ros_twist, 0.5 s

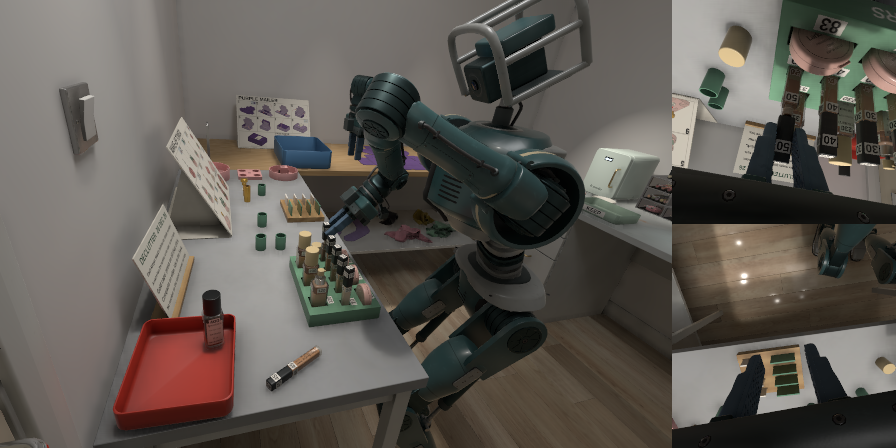R 310 -330 1032, 0 0 -100, -34 94 0, 42. L 388 14 918, 69 19 -70, -26 97 0, 17. Base. Camera 441 777 1305, -8 -90 -43, -99 4 11

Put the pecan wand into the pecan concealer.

right_twist: {linear: {x: 0.000, y: 0.000, z: 0.000}, angular: {x: 0.00, y: 0.00, z: 0.00}}
right_gripper: {position: 0.042}
left_twist: {linear: {x: 0.000, y: 0.000, z: -0.014}, angular: {x: 0.00, y: 0.00, z: 0.00}}
left_gripper: {position: 0.012}
cmd_vel: {linear: {x: 0.000, y: 0.000}, angular: {z: 0.000}}
